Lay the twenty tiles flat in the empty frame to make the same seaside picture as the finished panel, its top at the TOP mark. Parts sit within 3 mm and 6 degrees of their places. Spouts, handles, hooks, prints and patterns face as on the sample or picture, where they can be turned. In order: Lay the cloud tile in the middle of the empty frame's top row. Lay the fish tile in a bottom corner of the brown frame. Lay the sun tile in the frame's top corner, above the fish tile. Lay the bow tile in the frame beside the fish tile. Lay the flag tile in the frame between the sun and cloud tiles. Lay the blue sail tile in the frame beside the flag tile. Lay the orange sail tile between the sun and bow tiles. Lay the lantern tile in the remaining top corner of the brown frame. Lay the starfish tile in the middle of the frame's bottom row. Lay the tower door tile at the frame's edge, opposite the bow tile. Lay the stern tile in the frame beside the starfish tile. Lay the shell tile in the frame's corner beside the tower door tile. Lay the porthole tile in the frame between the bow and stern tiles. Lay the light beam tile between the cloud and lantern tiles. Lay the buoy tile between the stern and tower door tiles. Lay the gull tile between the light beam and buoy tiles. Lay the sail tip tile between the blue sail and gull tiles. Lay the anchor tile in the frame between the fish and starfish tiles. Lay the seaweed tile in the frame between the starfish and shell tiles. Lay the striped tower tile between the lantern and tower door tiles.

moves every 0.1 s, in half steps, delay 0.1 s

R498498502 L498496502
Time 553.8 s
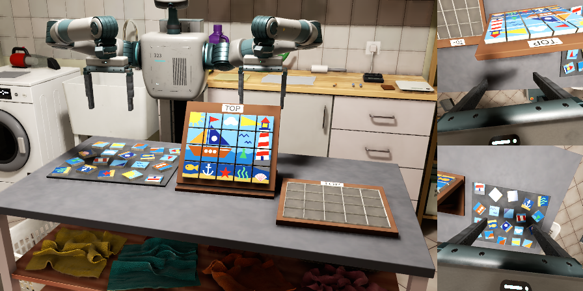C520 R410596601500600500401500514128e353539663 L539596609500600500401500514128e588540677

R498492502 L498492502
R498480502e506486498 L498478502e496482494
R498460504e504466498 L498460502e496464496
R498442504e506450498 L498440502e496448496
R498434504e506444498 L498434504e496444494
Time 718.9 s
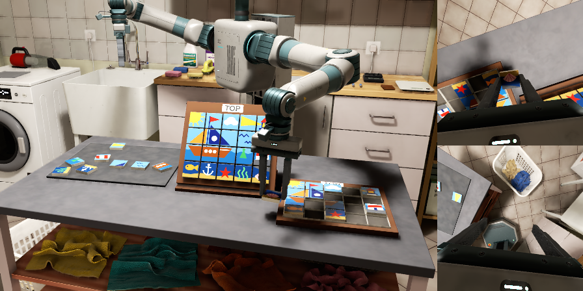C520 R393579732500600500483500598128e394525817 L544635518499600500407499538051e600555582

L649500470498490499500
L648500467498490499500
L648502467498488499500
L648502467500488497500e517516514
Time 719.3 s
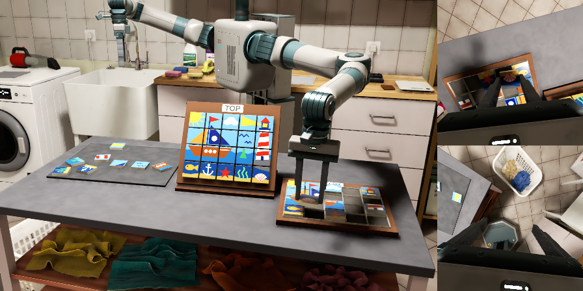C520 R393579732500600500483500599128e394525817 L568636512499600500405499532051e609559587

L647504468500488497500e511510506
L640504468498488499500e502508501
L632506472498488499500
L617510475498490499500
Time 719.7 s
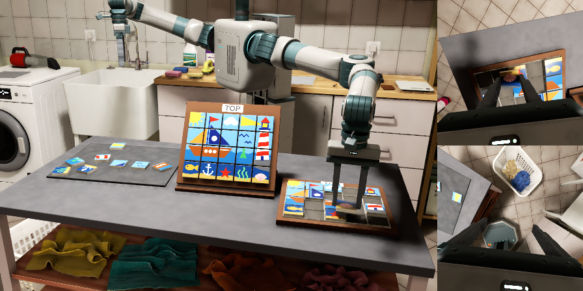C520 R392579732500600500483500599128e394525817 L592637506499600500403499525051e612560589

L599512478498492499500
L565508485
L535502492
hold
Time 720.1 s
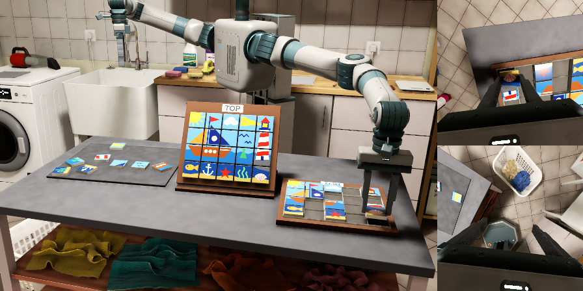C520 R393579732500600500483500599128e394525817 L609639502499600500402499520051e609560587

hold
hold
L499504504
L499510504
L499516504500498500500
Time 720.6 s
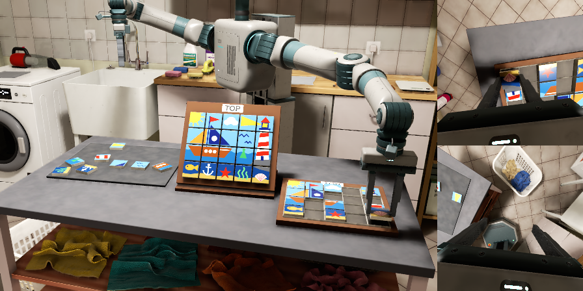C520 R392579733500600500483500599128e394525817 L611640502500600499402500520051e608559586

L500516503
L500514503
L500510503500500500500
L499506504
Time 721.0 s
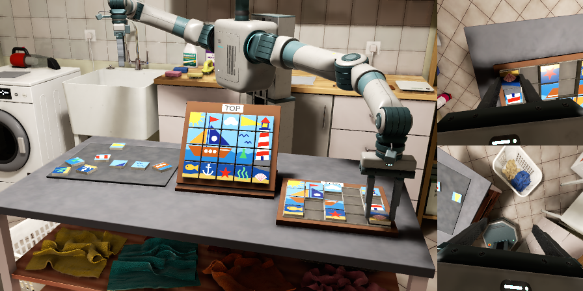C520 R392579732500600500483500599128e394525817 L611643502500600500402500519051e607559586

L499504504500500500510
L502502504500500500509
L502500504
hold
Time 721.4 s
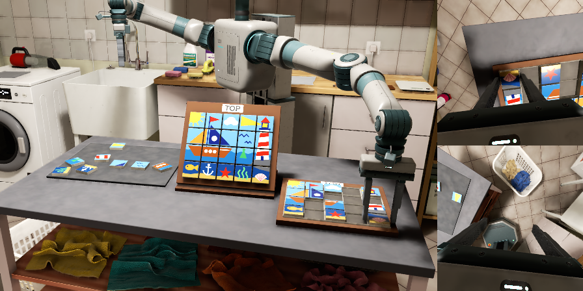C520 R392579733500600500483500599128e394525817 L611644502500600500402500519061e606559585

hold
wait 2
L500482503
L496470505
L474462510500496500500
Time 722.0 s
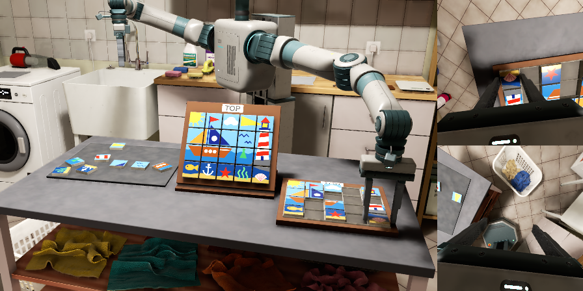C520 R392579732500600500483500599128e394525817 L611644502500600500402500520060e606559585

L448462517500494500500
L416468523500488500500
L395474529500486500500
L374480533500482500500
